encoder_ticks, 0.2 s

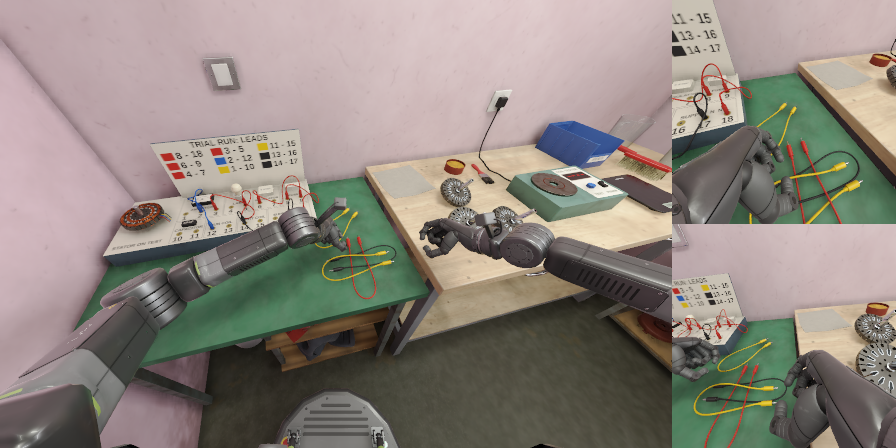R joints 69 75 -88 112 79 -21 54, 460 -231 988, 3 67 -74, 100 -4 0, 11, tips 18 28 106, 17 66 108, 7 43 75, -10 40 66, -21 39 60. L joints 54 25 -66 99 34 -66 93, 510 -24 942, -2 -58 -82, -97 -20 16, 11, tips 17 -28 106, 18 -66 108, 6 -43 74, -10 -40 66, -21 -39 60. Torso joints 364. Base. Head 0 45. Camera 75 -2 1458, 70 0 -71, 0 -100 0
2831,2898,1047,3319,2950,1807,2662,11,18,28,106,17,66,108,7,43,75,-10,40,66,-21,39,60,2658,2328,1293,3170,2439,1303,3108,11,17,-28,106,18,-66,108,6,-43,74,-10,-40,66,-21,-39,60,364,0,0,2048,2047,2559

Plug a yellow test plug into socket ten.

2831,2898,1047,3320,2950,1807,2663,12,18,28,106,17,66,108,6,43,74,-10,40,67,-21,39,60,2668,2195,1269,3039,2397,1288,3139,12,17,-28,107,17,-66,108,6,-43,74,-10,-40,66,-21,-38,60,364,0,0,2048,2047,2559
